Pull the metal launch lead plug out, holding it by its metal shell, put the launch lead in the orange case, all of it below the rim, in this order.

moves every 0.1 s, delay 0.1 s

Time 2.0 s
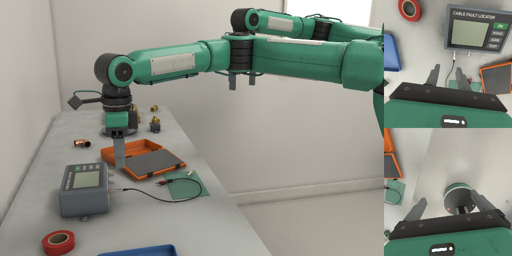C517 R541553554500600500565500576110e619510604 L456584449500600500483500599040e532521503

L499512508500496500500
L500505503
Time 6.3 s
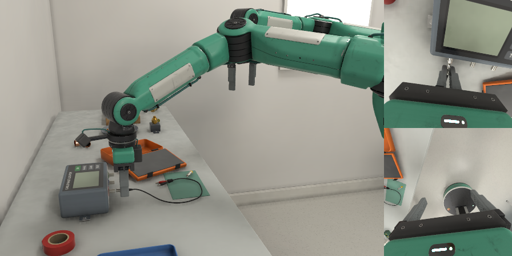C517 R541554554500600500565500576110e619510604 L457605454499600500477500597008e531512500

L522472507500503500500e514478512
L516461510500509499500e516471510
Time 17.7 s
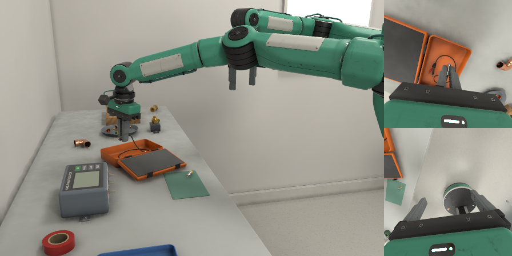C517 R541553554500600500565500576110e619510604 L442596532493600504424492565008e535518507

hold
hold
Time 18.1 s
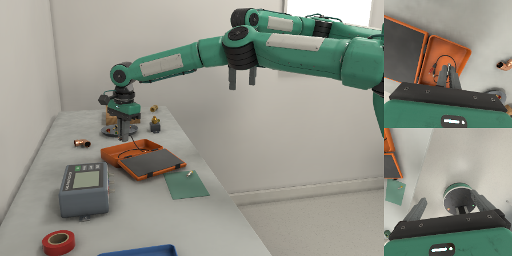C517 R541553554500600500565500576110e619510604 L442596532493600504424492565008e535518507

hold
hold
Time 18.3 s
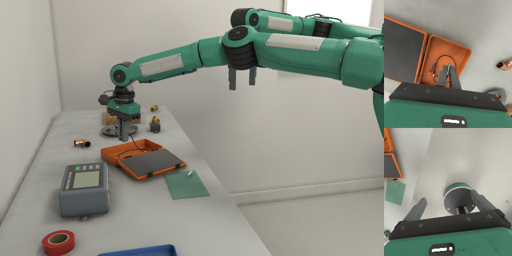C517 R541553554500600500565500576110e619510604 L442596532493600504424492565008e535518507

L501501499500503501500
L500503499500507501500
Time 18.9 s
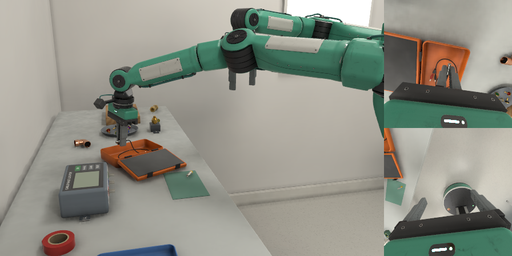C517 R541553554500600500565500576110e619510604 L440599531491599505435490576008e534520506

L497510499500516504500
L497510498500515503500
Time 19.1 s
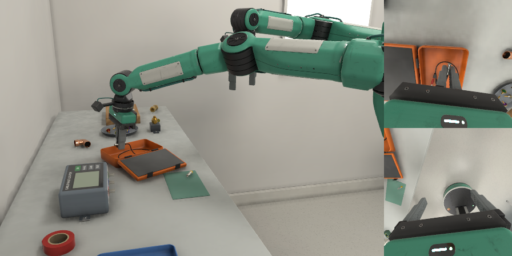C517 R541553554500600500565500576110e619509604 L439602531488599506448488585008e535522507

L499508498500511503500
L500507499500507502500
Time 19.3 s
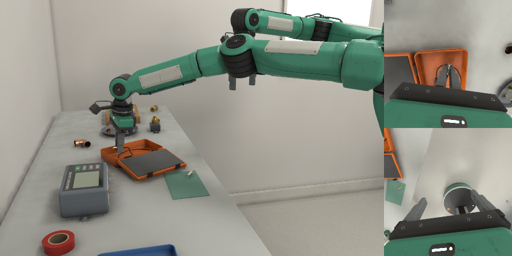C517 R541553554500600500565500576110e619509604 L438605530486599507458487590008e534523506

L501507500500504501500
L502508499500501501500
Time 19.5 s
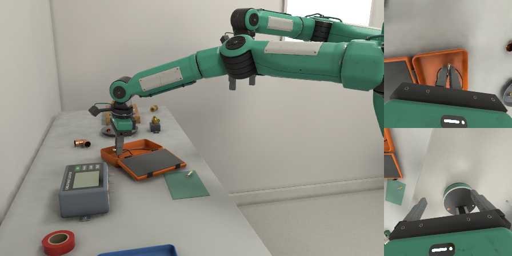C517 R541553554500600500565500576110e619509604 L438607530486599508462487592008e534524506

L502505499
L502500500
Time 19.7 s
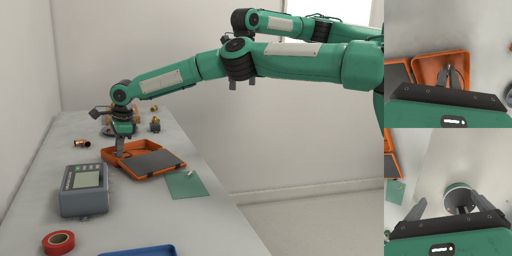C517 R541553554500600500565500576110e619509604 L438609530485599508462487592008e534525506

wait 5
L502497500
hold
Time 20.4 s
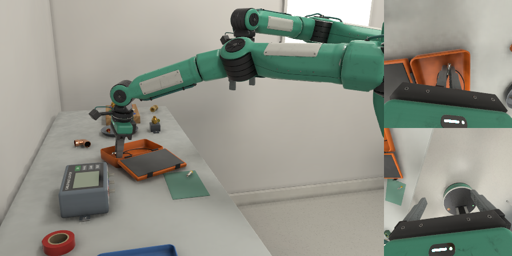C517 R541553554500600500565500576110e619509604 L438609530485599508462487592008e534526506

hold
hold
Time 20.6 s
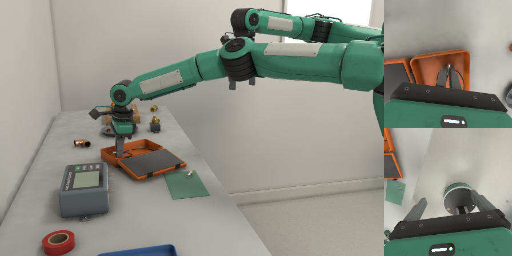C517 R541553554500600500565500576110e619509604 L438609530485599508462487592008e534526506

L503498499500500500512
hold
hold
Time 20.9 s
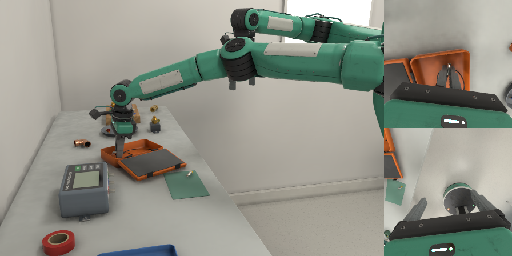C517 R541553554500600500565500576110e619509604 L438609530485599508462487592009e534525506

hold
L502494499
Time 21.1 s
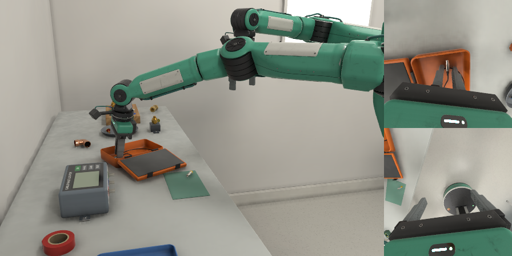C517 R541553554500600500565500576110e619509604 L438609530485599508462487592020e534525506

L502485499
L503472500500500500504
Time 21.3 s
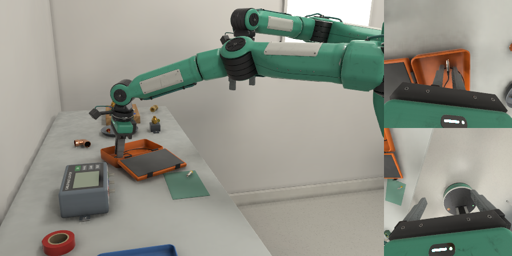C517 R541553554500600500565500576110e619509604 L438609530485599508462487592020e534525506

L504460501
L507453502500500501515
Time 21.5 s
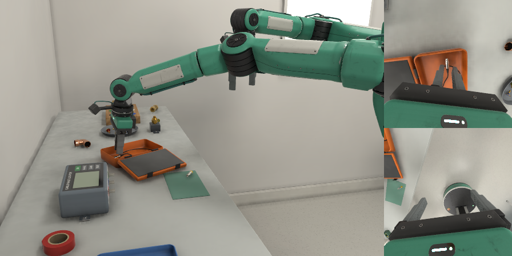C517 R541553554500600500565500576110e619509604 L438603530485599508462487592024e535521507

L511451503
L512458503500500500506
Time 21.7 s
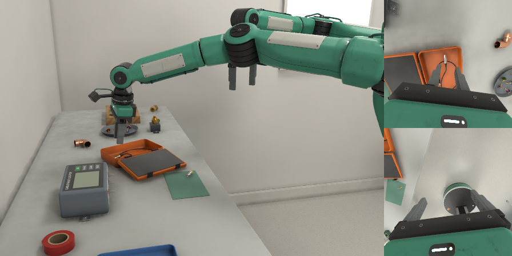C517 R541553554500600500565500576110e619509604 L439593531485598509462486592039e537514509

L510468502
L506481501
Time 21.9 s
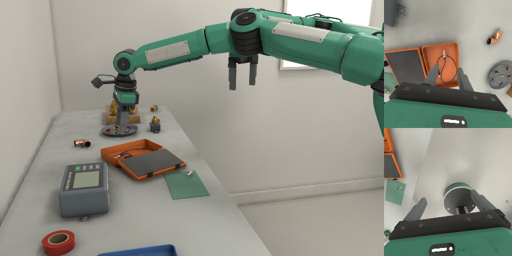C517 R541553554500600500565500576110e619509604 L441583532484598509463486592045e541507511

hold
L502498500
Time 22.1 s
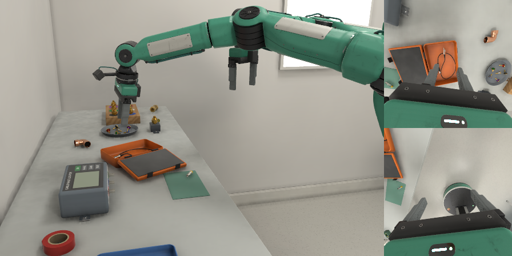C517 R541553554500600500565500576110e619509604 L442579532484598509463486592045e542505512

hold
hold
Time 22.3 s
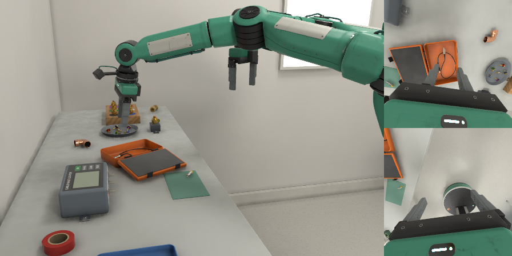C517 R541553554500600500565500576110e619509604 L442579532485598509463486592045e542505512

hold
hold
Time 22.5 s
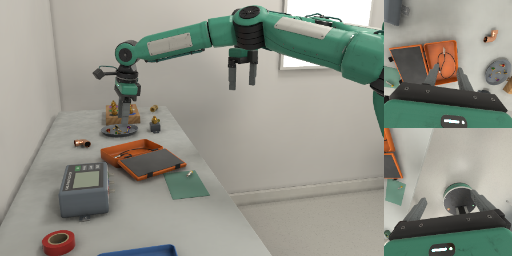C517 R541553554500600500565500576110e619509604 L442579532485598508463486592045e542504512

hold
hold
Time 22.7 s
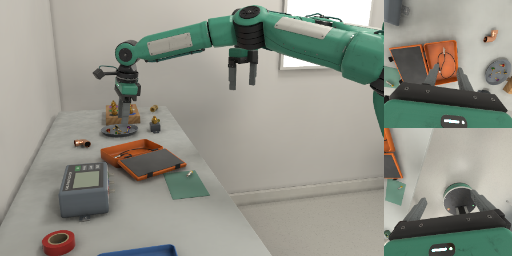C517 R541553554500600500565500576110e619509604 L442579532485598509463486592045e542504512

hold
hold
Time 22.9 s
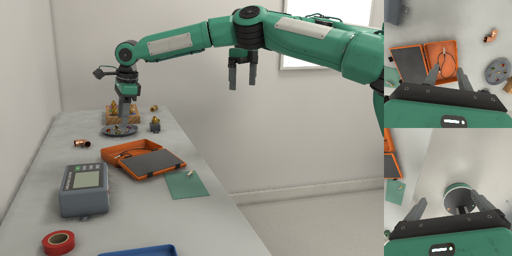C517 R541553554500600500565500576110e619509604 L442579532485598509463486592045e542504512

done
